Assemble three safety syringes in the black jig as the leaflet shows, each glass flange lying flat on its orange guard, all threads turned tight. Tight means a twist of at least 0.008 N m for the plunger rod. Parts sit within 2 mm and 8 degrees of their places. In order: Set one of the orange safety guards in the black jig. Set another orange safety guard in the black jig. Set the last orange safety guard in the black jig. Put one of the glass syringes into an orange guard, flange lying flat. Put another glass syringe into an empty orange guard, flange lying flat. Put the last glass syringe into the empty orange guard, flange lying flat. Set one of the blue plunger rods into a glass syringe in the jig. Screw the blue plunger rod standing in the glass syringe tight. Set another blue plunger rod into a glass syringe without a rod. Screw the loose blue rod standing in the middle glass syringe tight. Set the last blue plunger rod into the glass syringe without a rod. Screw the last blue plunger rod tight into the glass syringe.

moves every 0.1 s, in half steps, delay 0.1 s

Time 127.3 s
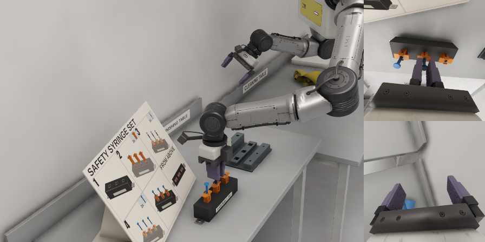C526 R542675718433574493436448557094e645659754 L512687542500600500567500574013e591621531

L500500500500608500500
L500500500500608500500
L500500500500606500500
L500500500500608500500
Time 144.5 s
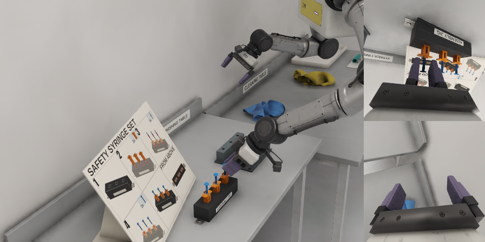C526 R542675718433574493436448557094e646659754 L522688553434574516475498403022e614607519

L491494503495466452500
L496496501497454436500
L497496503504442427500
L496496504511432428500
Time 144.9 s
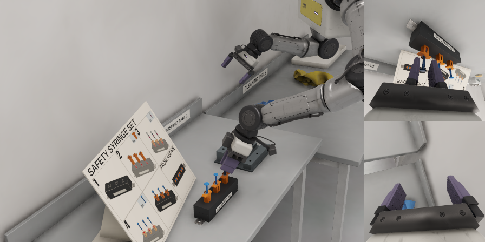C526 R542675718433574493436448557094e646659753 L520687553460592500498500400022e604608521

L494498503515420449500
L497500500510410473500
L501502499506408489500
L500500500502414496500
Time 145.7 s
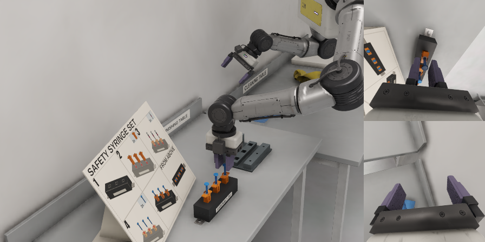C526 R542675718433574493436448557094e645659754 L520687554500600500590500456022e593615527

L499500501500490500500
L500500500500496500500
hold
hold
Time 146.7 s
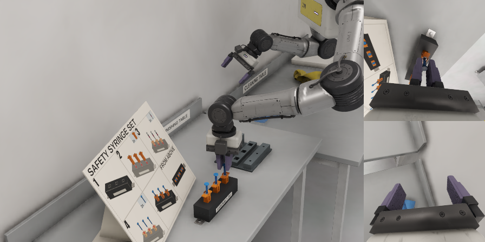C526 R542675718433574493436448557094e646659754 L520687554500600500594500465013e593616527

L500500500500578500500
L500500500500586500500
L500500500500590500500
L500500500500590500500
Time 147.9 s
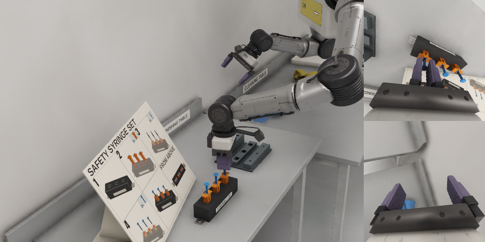C526 R542675718433574493436448557094e646659754 L520687554500600500471500404018e591611526

hold
hold
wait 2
L500500500500466500500
L500500500500430500500
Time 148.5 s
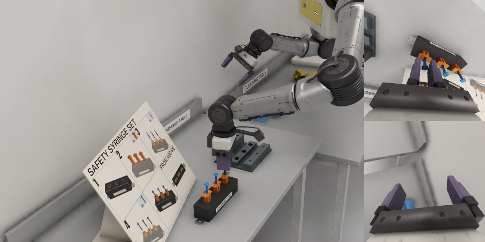C526 R542675718433574493436448557094e646659754 L520687554500600500471500404019e591611526

L500500500500408500500
L500500500500396500500
L500502500500392500500
L500500500500390500500
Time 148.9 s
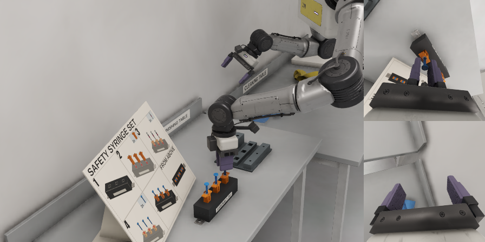C526 R542675718433574493436448557094e646659754 L520687554500600500533500406019e592613527

L500500500500390500500
L500500500500390500500
L500500500500390500500
L500500500500390500500
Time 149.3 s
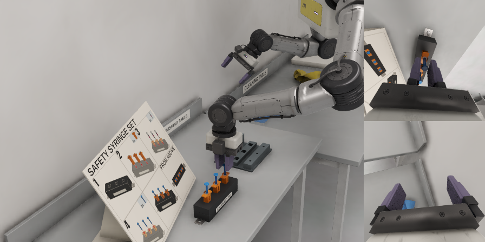C526 R542675718433574493436448557094e646659754 L520687554500600500587500451019e593616527

L500500500499390501500
L500500500499390501500
L500500500500390500500
L500500500500390500500
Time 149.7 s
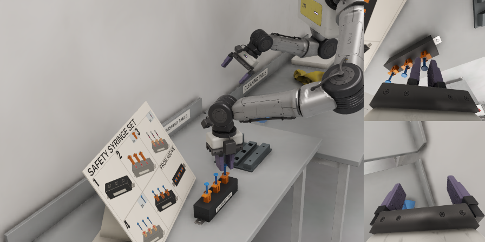C526 R542675718433574493436448557094e646659754 L520687554500600500592500540019e594618528

L500500500500390500500
L500500500500392500500
L500500500500390500500
L500500500500390500500
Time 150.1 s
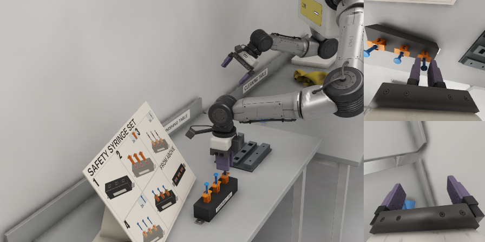C526 R542675718433574493436448557094e646659754 L520687554500600500534500594019e595621529

L500500500500390500500
L500500500500390500500
L500500500500390500500
L500502500500390500500
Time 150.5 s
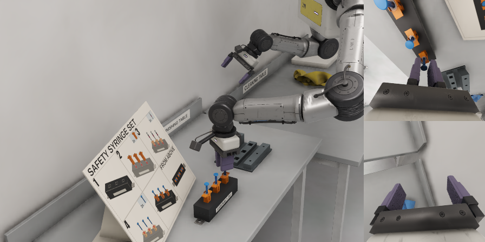C526 R542675718433574493436448557094e646659754 L520687554500600500454500589019e597625531

L500500500500390500500e508528517
L501500501500390500500
L501500501499392499500
L500500500499392499500
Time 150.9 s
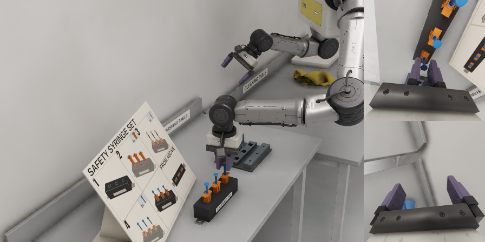C526 R542675718433574493436448557094e646659754 L520687554500600501404500527019e599630534

L497500500500390500500
L500502500500392500500
L501500501500404500500
L500500500500420500491
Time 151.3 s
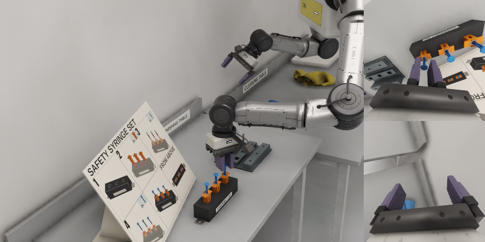C526 R542675718433574493436448557094e646659754 L520687554500600501414500448019e600636538

L499500499500452500500
L500500500500480500500
hold
hold
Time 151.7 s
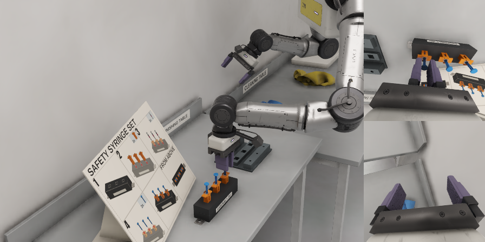C526 R542675718433574493436448557094e646659754 L520687554500600501441500419014e601639541

hold
L500500500500500500496
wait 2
L500500500499536499500
L500500500499572499500
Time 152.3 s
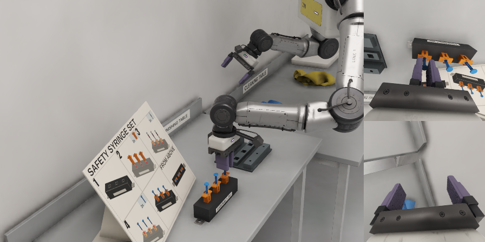C526 R542675718433574493436448557094e646659754 L520687554500600500439500421013e601639541

L500500500500592500500
L500502500501602501500
L500502500500608500500
L500500500500610500500
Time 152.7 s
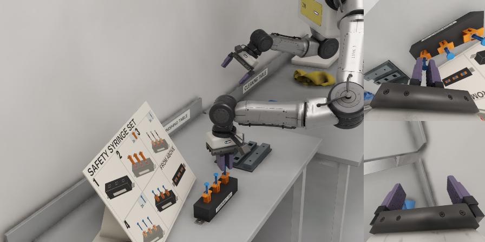C526 R542675718433574493436448557094e646659754 L520687554500600500402500480013e599634537

L500500500500610500500
L500502500500610500500
L500500500500608500500
L500502500500608500500
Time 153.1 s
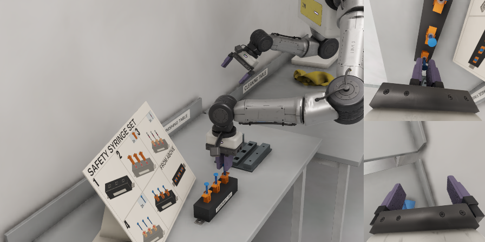C526 R542675718433574493436448557094e646659754 L520687554500600500419500558013e598628533

L500502500500610500500
L500502500501610499500
L500502500500608500500
L500502500500610500500
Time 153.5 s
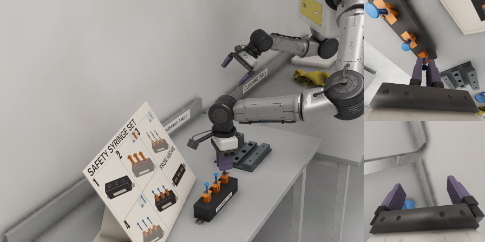C526 R542675718433574493436448557094e646659754 L520687554500600500487500599013e596624531

L501502501500610500500
L500500500500610500500
L500500500500610500500
L500500500500610500500
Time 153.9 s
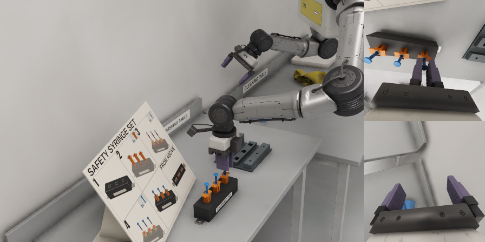C526 R542675718433574493436448557094e646659754 L520687554500600500564500577013e595620529

L500500500500608500500
L500500500500610500500
L500502500500610500500
L500502500500610500500
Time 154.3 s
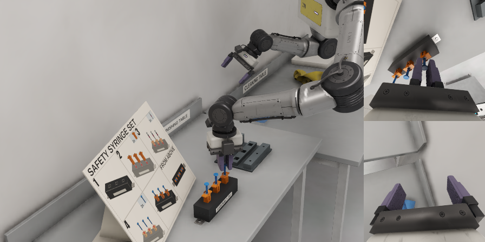C526 R542675718433574493436448557094e646659754 L520687554500600500600500506013e594617528

L500500500500608500500
L500500500500608500500
L500502500500610500500
L500500500500610500500
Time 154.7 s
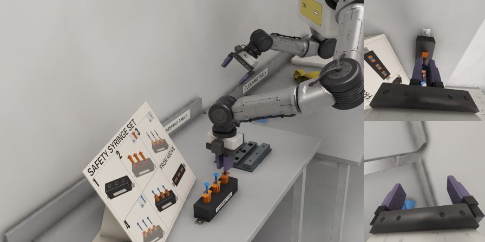C526 R542675718433574493436448557094e646659754 L520687554500600500573500432013e592614527

L500500500500610500500
L500500500500608500500
L500500500500596500500
L500500500500578500510
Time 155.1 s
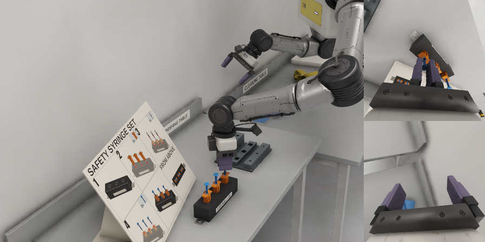C526 R542675718433574493436448557094e646659754 L520687554500600500501500400013e591612526

L500500500500548500506
L500500500500520500500
hold
hold
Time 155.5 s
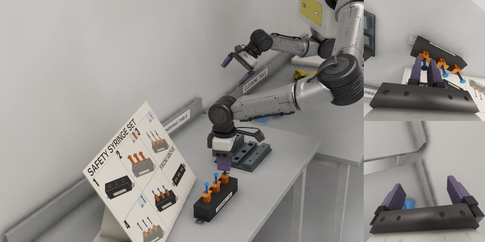C526 R542675718433574493436448557094e646659754 L520687554500600500472500404019e591611526

hold
hold
hold
L500500500499466499500
L500502500499430499500
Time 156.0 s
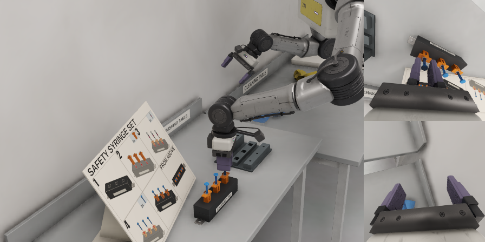C526 R542675718433574493436448557094e646659754 L520687554500600500475500403019e591611526

L500502500500408500500
L500500500500398500500
L500498500500392500500
L500500500500390500500
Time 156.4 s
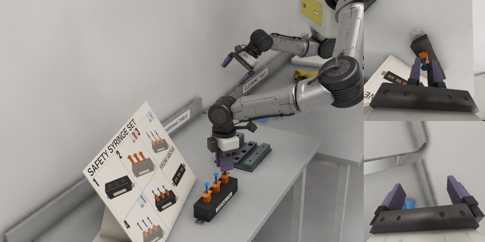C526 R542675718433574493436448557094e646659754 L520687554500600500543500410019e591613527

L499500501500390500500
L499500501500390500500
L500500500499390501500
L501500499499390501500
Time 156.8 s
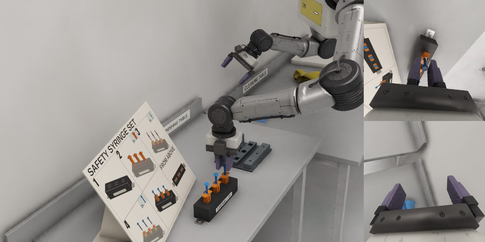C526 R542675718433574493436448557094e646659754 L520687554500600500596500471019e592615527

L500500500500390500500
L500500500500390500500
L500502500500390500500
L500500500500390500500
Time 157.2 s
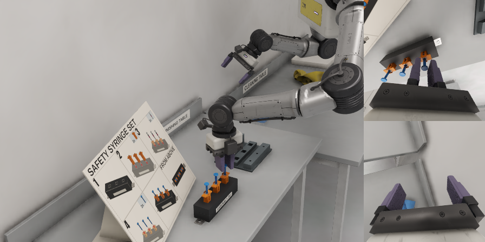C526 R542675718433574493436448557094e646659754 L520687554500600500587500550019e594618528

L500500500500390500500
L500500500500392500500
L500500500500390500500
L500500500500390500500e510524510
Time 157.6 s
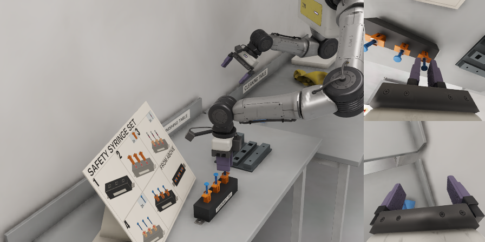C526 R542675718433574493436448557094e646659754 L520687554500600500522500597019e595621529

L500500500500390500500
L501502501500390500500
L500500500500390500500
L499500501499390501500
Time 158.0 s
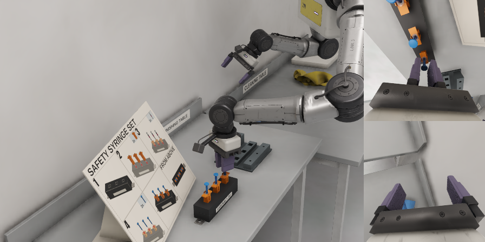C526 R542675718433574493436448557094e645659754 L520687554500600501444500583019e597626531

L499500501500390500500
L500500500500392500500
L500500500500390500500
L500500500500390500500
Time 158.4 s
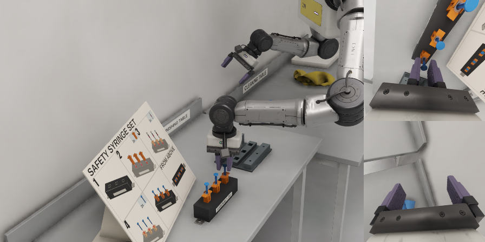C526 R542675718433574493436448557094e645659754 L520687554500600500401500516019e599630534

L500500500500390500500
L500500500500392500500
L501500501500404500500
L500502500500420500491
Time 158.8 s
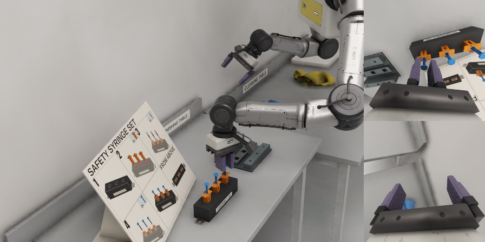C526 R542675718433574493436448557094e645659754 L520687554499600500420500439019e600636538

L500500500500452500500
L500500500500480500500
hold
hold
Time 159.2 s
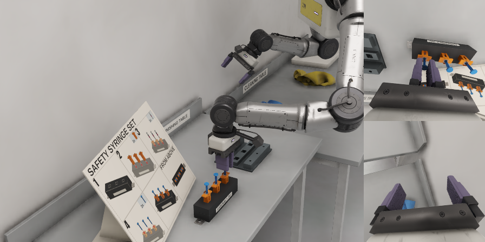C526 R542675718433574493436448557094e645659754 L520687554499600500442500418014e601639540

hold
L500500500500500500496
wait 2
L500500500500534500500
L500500500499570499500
L500502500499592499500
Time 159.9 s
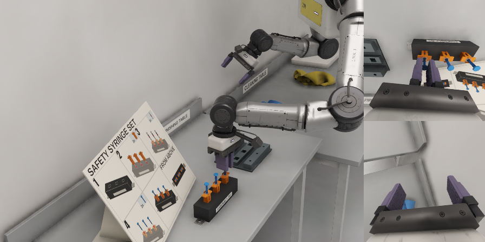C526 R542675718433574493436448557094e645659754 L520687554500600500429500430013e600638540

L500502500501602499500
L500500500501608499500
L500500500500610500500
L500502500500610500500
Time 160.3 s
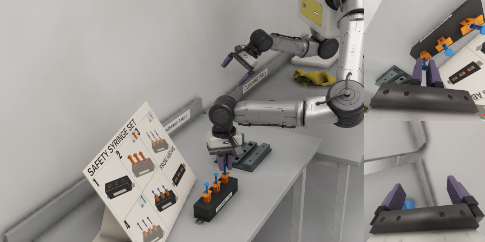C526 R542675718433574493436448557094e645659754 L520687554500600500400500498013e599632535

L500502500500610500500
L500502500501610501500
L500502500501610501500
L500500500500610500500
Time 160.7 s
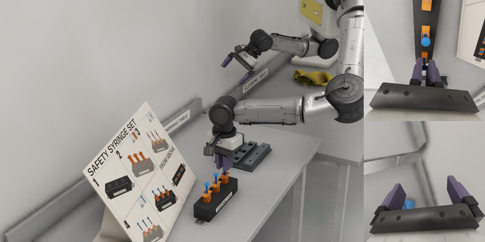C526 R542675718433574493436448557094e645659754 L520687554500600500431500572013e597627532

L500500500500610500500
L500500500500610500500
L500500500500610500500
L500500500500610500500
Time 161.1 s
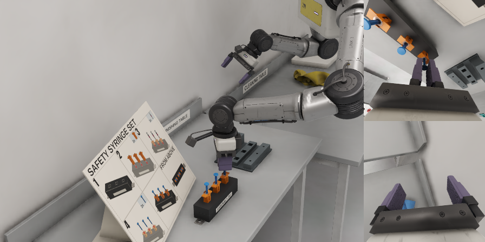C526 R542675718433574493436448557094e645659754 L520687554500600500506500600013e596622530

L500500500500610500500
L500502500500610500500
L500502500500610500500
L500500500500608500500
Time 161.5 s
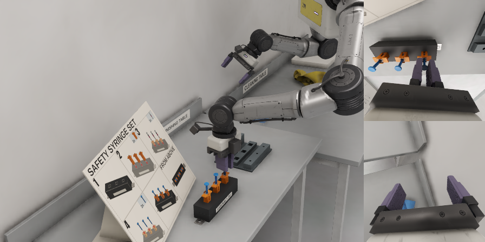C526 R542675718433574493436448557094e645659754 L520687554500600500578500563013e594619528

L500500500500608500500
L500500500500610500500
L500502500500610500500
L500502500500610500500
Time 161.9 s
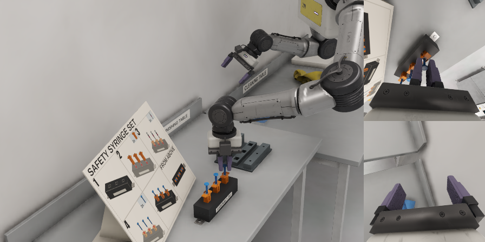C526 R542675718433574493436448557094e645659754 L520687554500600500600500497013e593616527

L500500500500610500500
L500500500500610500500
L499500501500610500500
L500500500500610500500
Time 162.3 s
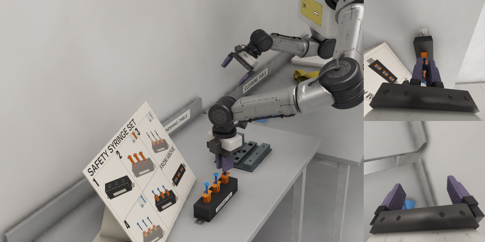C526 R542675718433574493436448557094e645659754 L520688554500600500558500418013e592614527

L500500500500608500500
L500500500500596500500
L500500500500580500500
L500500500500548500500
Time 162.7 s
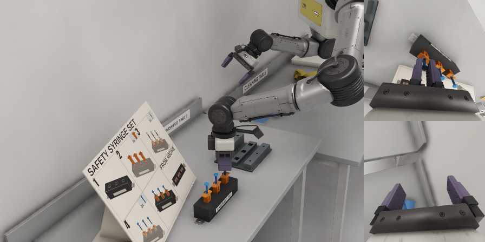C526 R542675718433574493436448557094e645659754 L520688554500600500487500401014e591612526

hold
L500500500500488500500
L500500500500472500510
L500500500500476500509
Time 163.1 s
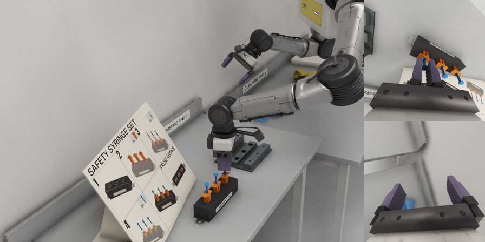C526 R542675718433574493436448557094e645659754 L520688554500600500480500402013e591611526

hold
hold
hold
hold
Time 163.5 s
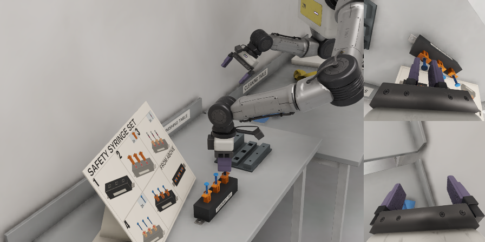C526 R542675718433574493436448557094e645659754 L520688554500600500487500401022e591612526

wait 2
L500476500500496500540
L500452503501490501540
L506446506506468506540
L513452510511444509540
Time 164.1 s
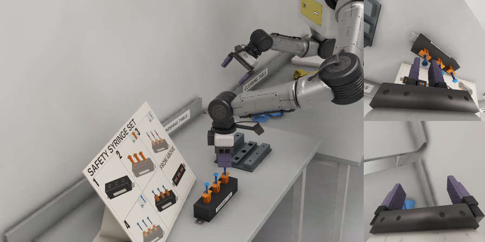C526 R542675718433574493436448557094e645659754 L520683554499600500491500400022e592609525

L515458510511432512540
L515460510510428513540
L515460510508428514500
L515460510507428516500
